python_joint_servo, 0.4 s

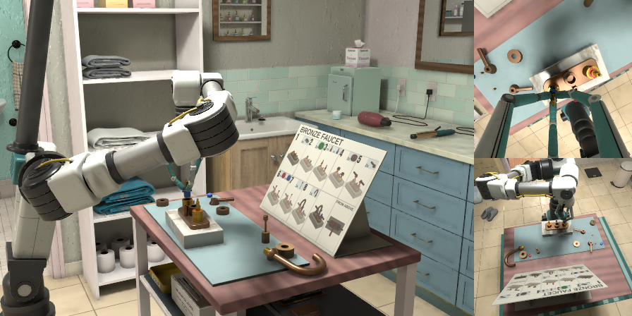R joints 127 32 -91 103 -66 96 44, 448 -27 130, -1 2 -100, -88 -48 0, 9, tips 0 -10 198, 10 6 199, -10 6 199. Torso joints 191. Base. Camera -34 -1403 581, 41 88 -25, 91 -42 -1
arm.servo_j([2.210, 0.550, -1.593, 1.802, -1.146, 1.673, 0.769])
arm.gripper.move(0.009)
arm.move_thumb(0.000, -0.010, 0.198)
arm.move_index(0.010, 0.006, 0.199)
arm.move_middle(-0.010, 0.006, 0.199)
torso.move(0.191)
base.move(0.000, 0.000, 0.000)

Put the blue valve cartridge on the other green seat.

arm.servo_j([2.192, 0.554, -1.602, 1.817, -1.164, 1.656, 0.776])
arm.gripper.move(0.000)
arm.move_thumb(0.000, 0.001, 0.194)
arm.move_index(-0.006, -0.002, 0.192)
arm.move_middle(0.006, -0.003, 0.192)
